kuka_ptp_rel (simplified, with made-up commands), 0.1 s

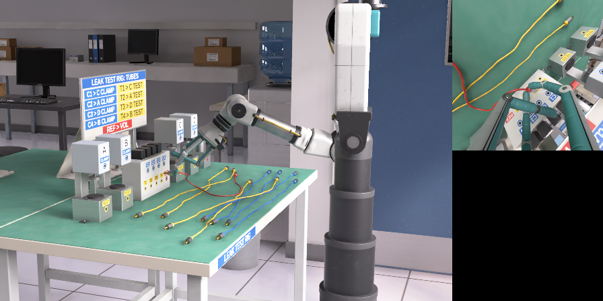R joints -3 14 -6 120 15 -72 0, 567 -241 85, 66 16 -74, 72 17 68, 37, tips 0 53 154, 10 2 198, -10 2 198. Torso joints 468. Base. Camera -22 1854 562, 20 -96 -18, -98 -20 0

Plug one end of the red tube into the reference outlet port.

PTP_REL {A1 0.09, A2 -0.81, A3 1.99, A4 -0.71, A5 -1.49, A6 -0.36, A7 1.74}
GRIP(21.8)
